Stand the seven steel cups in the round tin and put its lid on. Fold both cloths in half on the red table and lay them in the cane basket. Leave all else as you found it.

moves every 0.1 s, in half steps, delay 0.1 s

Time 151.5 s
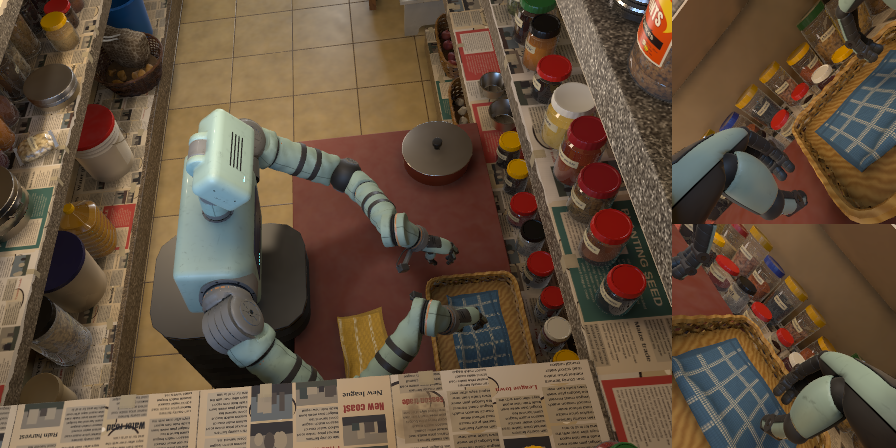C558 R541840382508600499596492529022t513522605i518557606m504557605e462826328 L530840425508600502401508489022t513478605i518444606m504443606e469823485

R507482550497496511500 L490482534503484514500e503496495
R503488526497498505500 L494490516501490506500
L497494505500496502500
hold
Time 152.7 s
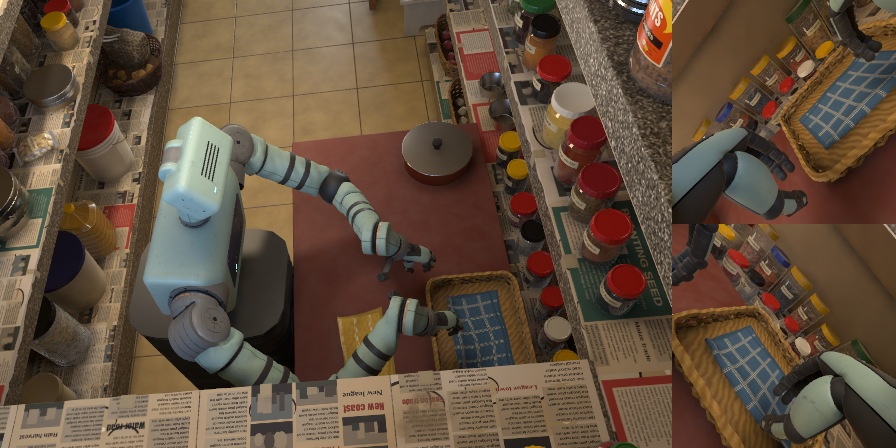C558 R521837372501600497598500521022t513522605i518557606m504557605e449822328 L511837415500600503401500490022t513478605i518444606m504443606e460823475

B446496452
B454496459
B466497469
B481498482
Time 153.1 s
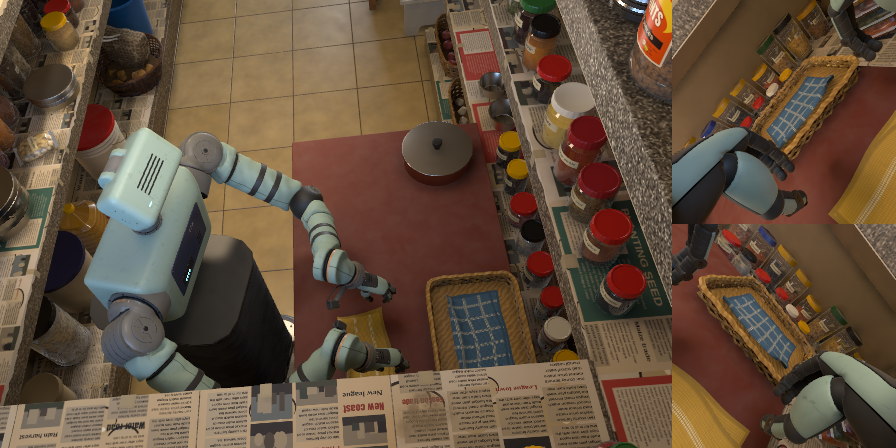C558 R491837353501600497600499508022t513522605i518557606m504557605e412822319 L486837397501600504400501503022t513478605i518444606m504443606e445822463

hold
hold
hold
hold
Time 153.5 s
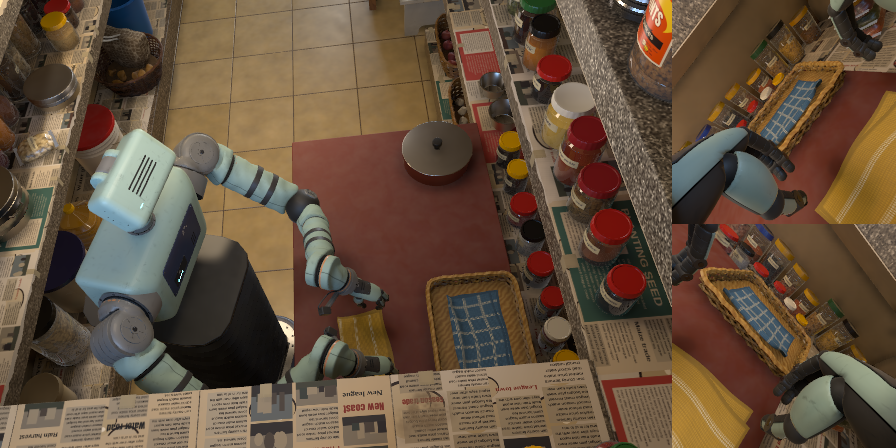C558 R488838350500600497600500506022t513522605i518557606m504557605e404822318 L485838394500600504400500505022t513478605i518444606m504443606e441822461

hold
hold
hold
hold
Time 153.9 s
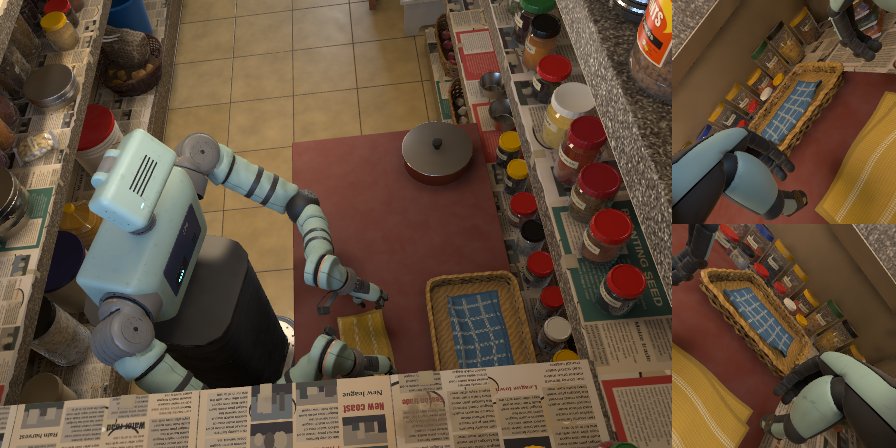C558 R487837351501600496600500506022t513522605i518557606m504557605e404822318 L483837394501600503400500505022t513478605i518444606m504443606e441823461

hold
hold
R494518501 L494518501
R492542500 L492542500
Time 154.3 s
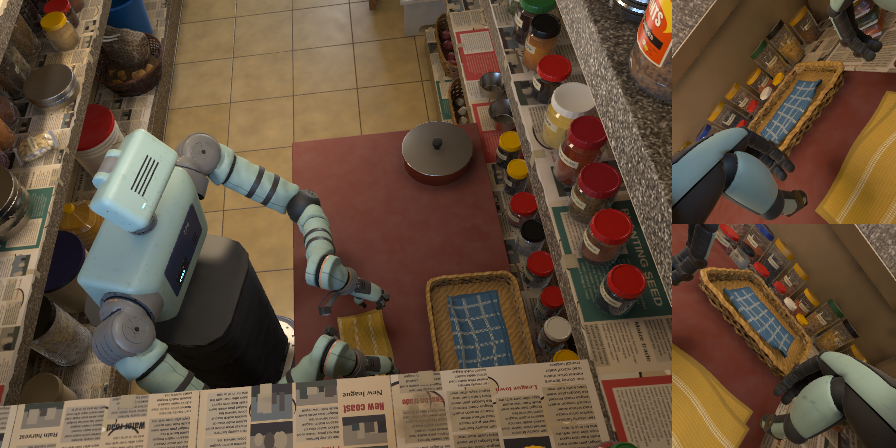C558 R488838351500600496600500506022t513522605i518557606m504557605e404822318 L484838394500600503400500505022t513478605i518444606m504443606e441823461

R491562498 L492562500
R491570498500502500500 L491570498
R491562498 L494562500500502500500
R494544500 L496542501
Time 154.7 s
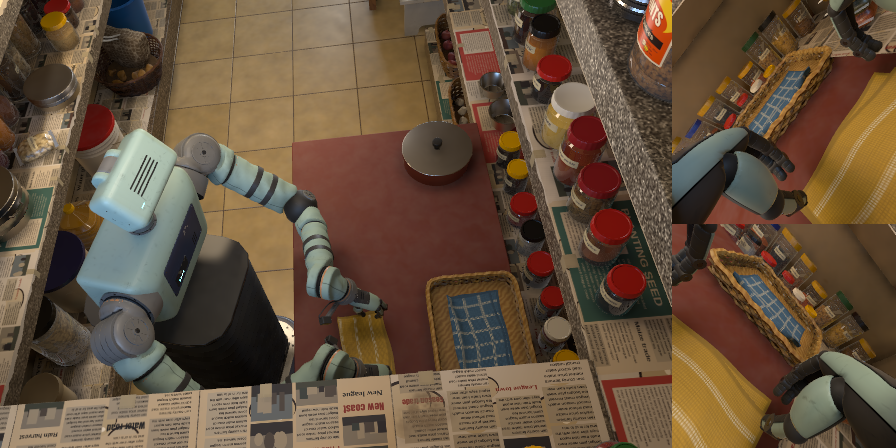C558 R486852350500600497600500505022t513522605i518557606m504557605e399827318 L482852394500600504400500505022t513478605i518444606m504443606e439826463

R496522501500500498500 L496520501
R496504501
hold
R498496500
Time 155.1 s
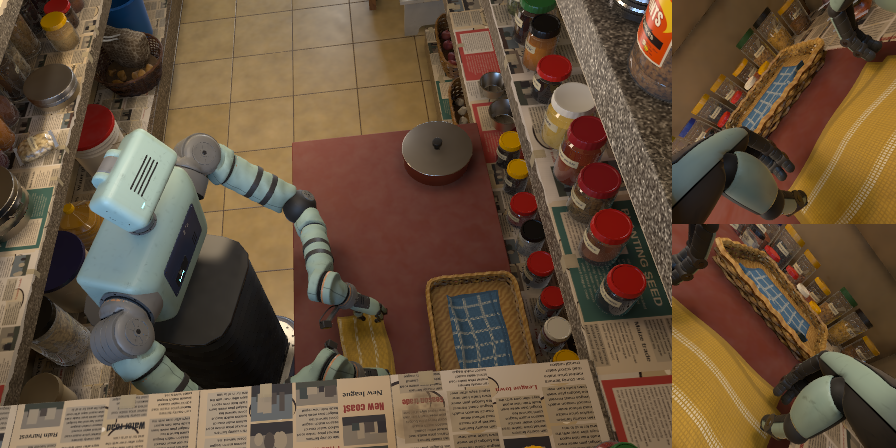C558 R485857350501600496600499505022t513522605i518557606m504557605e397830319 L482857394500600504400500506022t513478605i518444606m504443606e438828464

R498500500 L499500502
R498514500 L499516502e503498505
R498530500 L498532500498500499500e502500508
R499536502500502500500 L498536500
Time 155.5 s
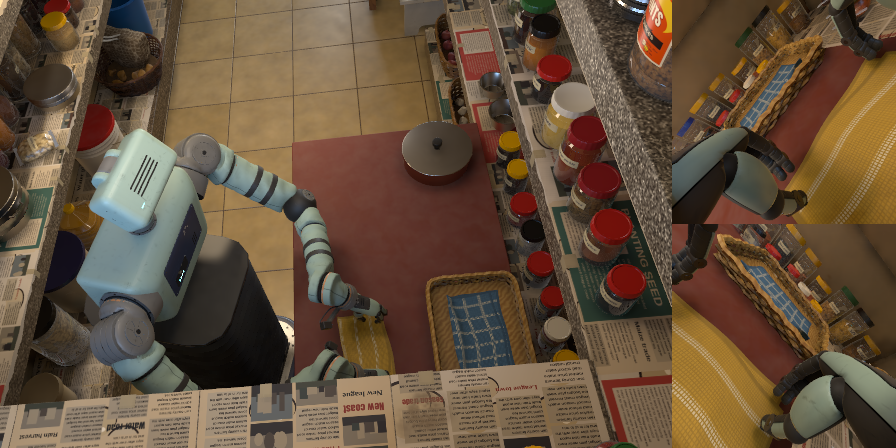C558 R485860350501600496600499505022t513522605i518557606m504557605e396830319 L482860394501600504400500506022t513478605i518444606m504443606e438828465

R499532502 L499532502
R499516502 L499516502
R498502500
R498498500
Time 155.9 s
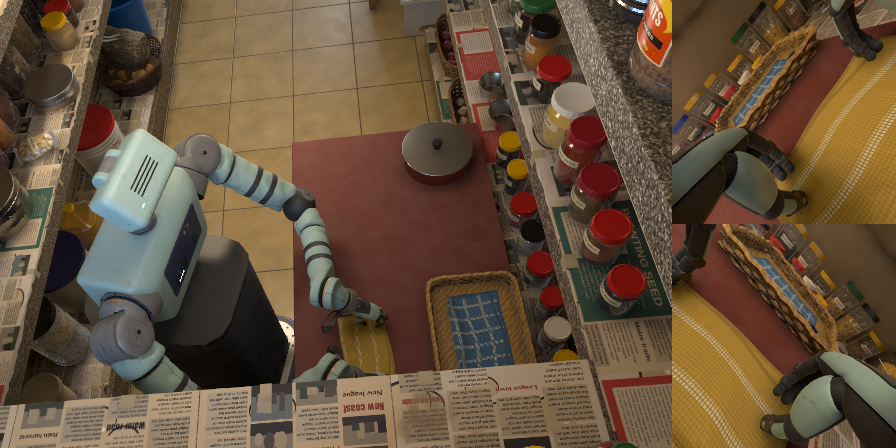C558 R485865350501600496600500504022t513522605i518557606m504557605e395832320 L482865394501600503400501506022t513478605i518444606m504443606e437829466

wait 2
R499498502 L498498500
R498500500 L498500500
R498502500 L499502502
R500504502 L499502502
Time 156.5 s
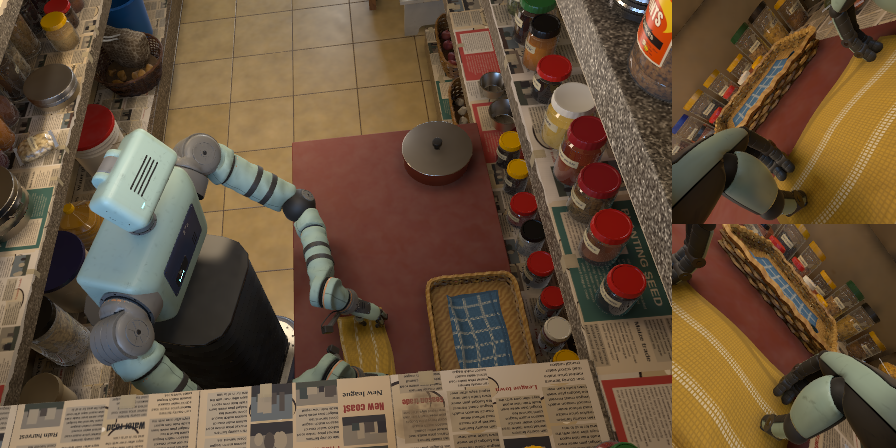C558 R485866350501600496600499504022t513522605i518556606m504557605e395832320 L482866394501600503400501506022t513478605i518444606m504443606e437829466

R507504504500496500500 L501502506500498500500
R517504508500494502500 L506502509500494500500
R524504512500494502500 L509502512502492501500m500500499
R526502514500494500500t501503499 L510502514502494501500
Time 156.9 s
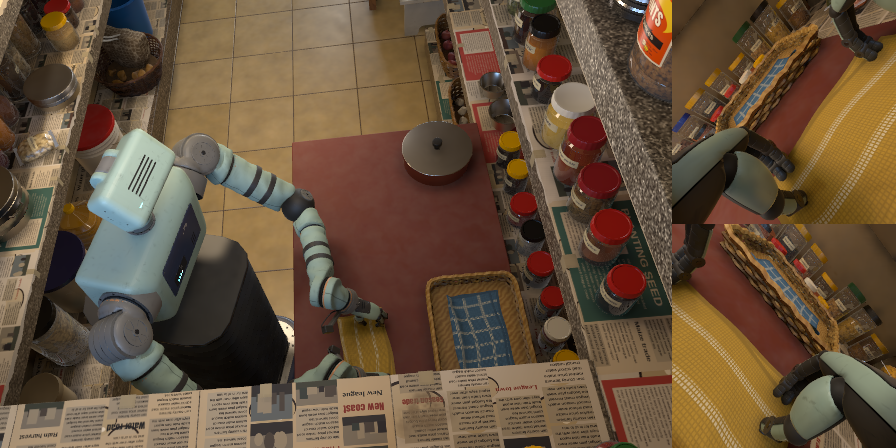C558 R487866350501600497600500506024t512519605i518555605m504556605e397832321 L483866394501600503400501504021t513478605i518444605m504444605e437829466

R526502512500492500500t501504499i500504500m499501500 L510502514500494500500t499500500
R521502511500494500500t501505499 L510502514500494500500i500498500
R512502507500496498500i500506501 L507502511i500497500
Ri501505501m500502501
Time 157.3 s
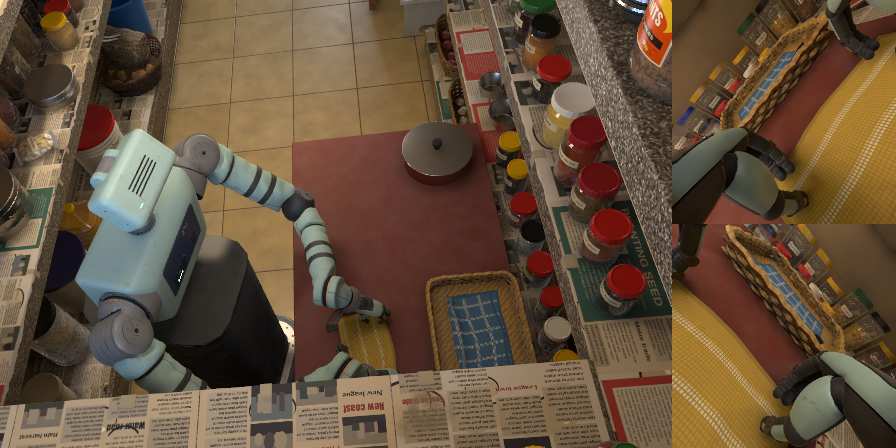C558 R492866352500600497599500511021t512521604i517554604m503556605e401829323 L484866396501600503400501500022t513479605i518445605m504444605e437829466

R500502502t501503500i501505501 Lt498498499
Ri501505501
Lm500500501
hold
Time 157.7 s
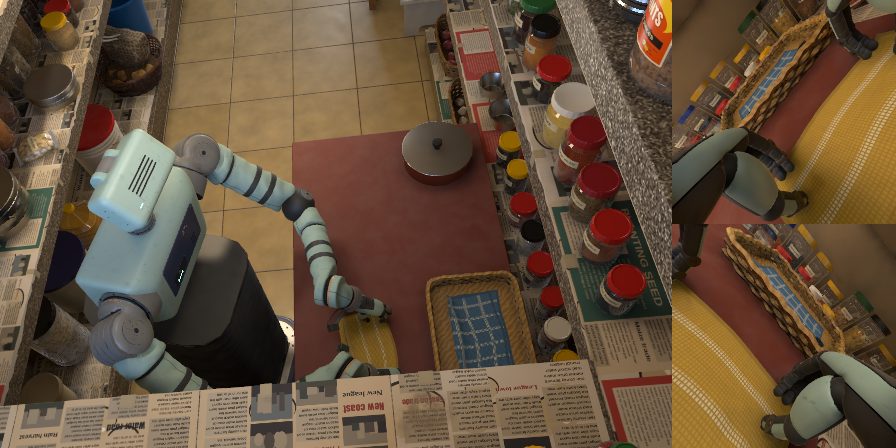C558 R493866353501600497599499512022t512522604i518557605m503557605e401829323 L485866397501600503400501499022t512478604i518444605m504444605e437829466

R500502502i500504502 Lt500498500i500499500
L501502504t501494499i500502500m500501500
Lt501492498i500504499m500502499
Lt501493499
Rt500499500 Lt500497500i500502500m500501500
Rt500498500 Lt500501501m500500501
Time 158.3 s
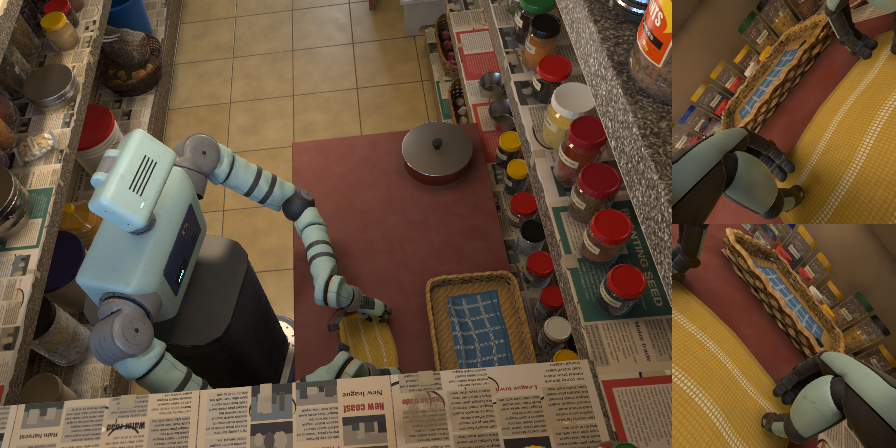C558 R493866353501600497599499512020t513524604i518555606m503557605e401829323 L485866397501600503400501499013t513472603i518446604m504445604e437829466

Ri500506500 Lt500502501
hold
R496492499t500495500i501511500m500506500 L497492503t500503500i500499500m500499500
R491470498t500487500i501518500m501513500 L493472504t500508501i500494501m500494501
R474456494501500498500i500513500 L476458502500500498500t499514501i500489501m500489500
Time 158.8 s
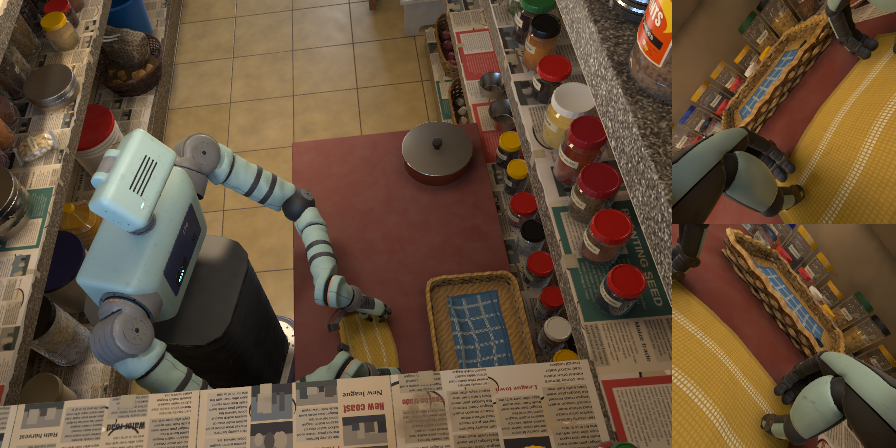C558 R493865353501600497599499512025t513522604i518560605m503558605e401829323 L485866397501600503400501499014t513473604i518446605m504445605e437829466

R445456487502500493500t500492500i500504500m500506500 L448456499499502494500t500515501i500488501m500488500
R423468481504500491500i499497500 L427468498498502490500i500492500e472528505
R414484479504500493500 L417482499497502488500e467532507
R423494481504500493500m500499500 L426494501498502490500
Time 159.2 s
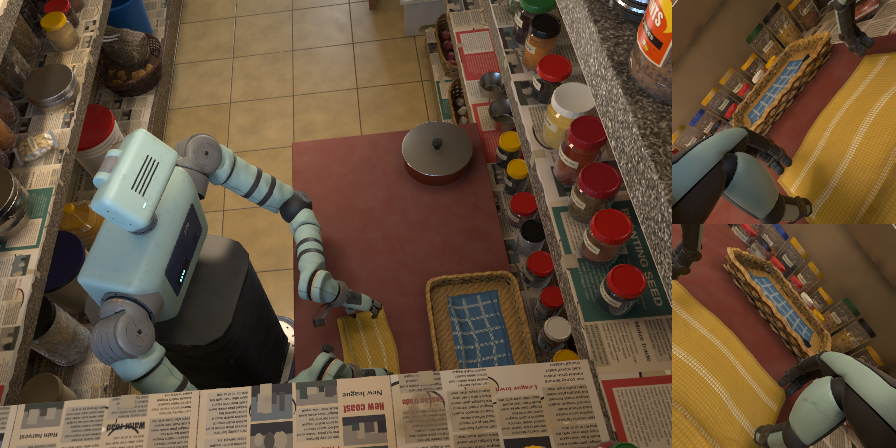C558 R483858350506600498599495512046t513511604i518570606m504569605e392831316 L476858397505600502400505500040t513487605i518434606m504434605e433833467

R440498484503500495500i500499500 L447498501499502494500
R465498491501498498500 L467500500
R485498498
L497498503500500500500
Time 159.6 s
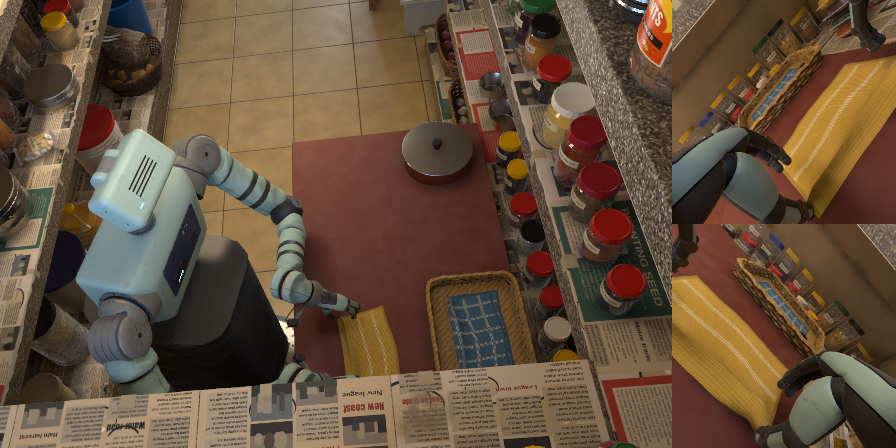C558 R470857346510599501599490512045t513510604i518568605m504568605e379833310 L464857396510599500401510501044t513489605i518433606m504432605e427839468

hold
hold
R500516502502498500500 L493516496500496498500
R502532501502496500500 L489532490500492498500
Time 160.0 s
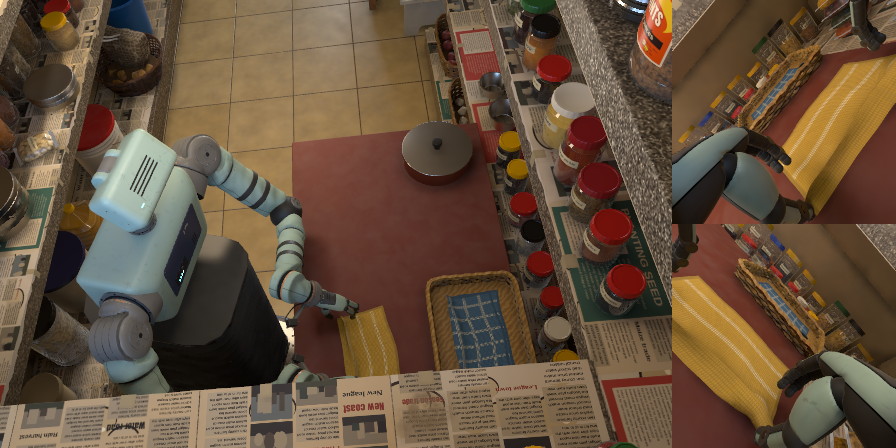C558 R470857346510600501599490512045t513510604i518568605m504568605e379833309 L464857397510599500401510501044t513489605i518433606m504432605e426839468

R502536500500496500500 L490536494
R500532500500496498500 L493532498e506496507
R499518502 L498518500
hold
